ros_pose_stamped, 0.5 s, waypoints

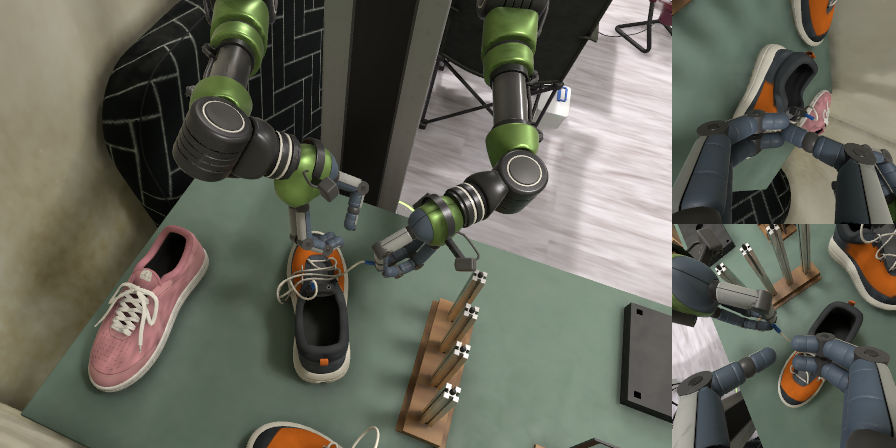R 449 30 221, 20 56 -80, 81 -55 -19, 15, tips 0 -16 130, 12 16 131, -12 15 131. L 459 88 163, 43 -57 -70, 46 -53 71, 0, tips 0 6 128, 12 -4 130, -12 -6 130. Base. Camera 810 71 790, -55 -8 -83, -22 98 4
right_pose: {position: {x: 0.4492, y: 0.0301, z: 0.2206}, orientation: {x: -0.853, y: -0.418, z: -0.223, w: 0.219}}
right_gripper: {position: 0.0147}
right_thumb: {thumb_x: 0.0000, thumb_y: -0.0164, thumb_z: 0.1295}
right_index: {index_x: 0.0115, index_y: 0.0155, index_z: 0.1306}
right_middle: {middle_x: -0.0115, middle_y: 0.0152, middle_z: 0.1309}
left_pose: {position: {x: 0.4585, y: 0.0882, z: 0.1628}, orientation: {x: 0.868, y: 0.312, z: 0.116, w: 0.368}}
left_gripper: {position: 0.0000}
left_thumb: {thumb_x: 0.0000, thumb_y: 0.0062, thumb_z: 0.1284}
left_index: {index_x: 0.0115, index_y: -0.0039, index_z: 0.1295}
left_middle: {middle_x: -0.0115, middle_y: -0.0061, middle_z: 0.1305}
base: {forward: 0.0000, left: 0.0000, turn_left: 0.000}

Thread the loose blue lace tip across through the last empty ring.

right_pose: {position: {x: 0.4494, y: 0.0597, z: 0.2097}, orientation: {x: -0.842, y: -0.397, z: -0.169, w: 0.324}}
right_gripper: {position: 0.0146}
right_thumb: {thumb_x: 0.0000, thumb_y: -0.0157, thumb_z: 0.1303}
right_index: {index_x: 0.0115, index_y: 0.0152, index_z: 0.1305}
right_middle: {middle_x: -0.0115, middle_y: 0.0153, middle_z: 0.1308}
left_pose: {position: {x: 0.4644, y: 0.1023, z: 0.1893}, orientation: {x: 0.841, y: 0.201, z: 0.303, w: 0.401}}
left_thumb: {thumb_x: 0.0000, thumb_y: 0.0043, thumb_z: 0.1275}
left_index: {index_x: 0.0115, index_y: -0.0034, index_z: 0.1294}
left_middle: {middle_x: -0.0115, middle_y: -0.0035, middle_z: 0.1290}
base: {forward: -0.0001, left: 0.0001, turn_left: 0.000}
